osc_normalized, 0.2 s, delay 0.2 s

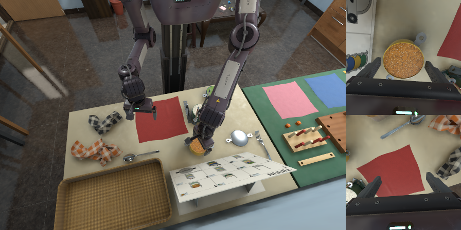R 354 -267 175, 0 0 -100, -32 -95 0, 110. L 507 -10 46, 0 0 -100, -98 -18 0, 108. Base. Camera 762 -223 844, -49 13 -86, 24 97 1

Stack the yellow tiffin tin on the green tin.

[-0.003, 0.002, -0.001, 0.000, 0.000, 0.000, -1.00, 0.001, -0.001, -0.003, 0.000, 0.000, 0.000, -0.96, 0.000, 0.000, 0.000]
